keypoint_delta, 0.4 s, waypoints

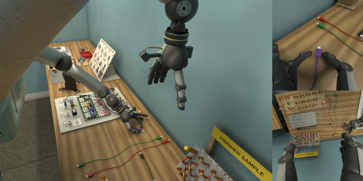R 109 285 467, 0 100 0, -38 0 93, 126, tips 0 -75 145, 23 74 147, 0 74 147, -23 74 147. L 54 791 830, 71 63 -31, -44 5 -90, 31, tips 0 25 145, 23 -102 129, 0 -23 146, -23 -103 129. Base. Camera 807, 3 53 85, 100 -5 0

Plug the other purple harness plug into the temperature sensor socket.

R501500500499500501499500501 L500502499509499520491501484t500488500i500500501m500511500r500501501 B500500500
